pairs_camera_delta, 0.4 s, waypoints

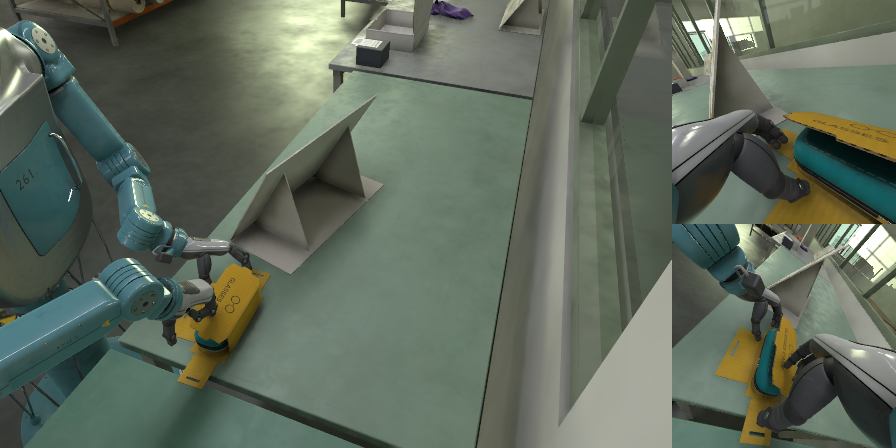R -260 182 859, -14 75 65, 62 -45 65, 49, tips 15 3 124, 14 91 125, 7 44 75. L -229 131 1034, 36 87 34, -74 49 -46, 64, tips 17 -9 125, 21 -88 126, 5 -88 124. Base. Camera 799, 1 -75 -66

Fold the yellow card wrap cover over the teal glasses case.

R: position x=-6 y=+12 z=+13 rotation rx=+0.0 ry=-0.1 rz=+0.0 grip=-1 thumb thumb_x=+1 thumb_y=+0 thumb_z=+0 index index_x=+1 index_y=-1 index_z=+1 middle middle_x=+0 middle_y=+0 middle_z=+0 | L: position x=-1 y=+6 z=+5 rotation rx=+0.5 ry=-0.3 rz=+0.1 grip=+5 thumb thumb_x=-2 thumb_y=+3 thumb_z=+0 index index_x=+0 index_y=+0 index_z=+0 middle middle_x=-1 middle_y=-1 middle_z=+0 | base forward=+0 left=+0 turn_left=+0.0
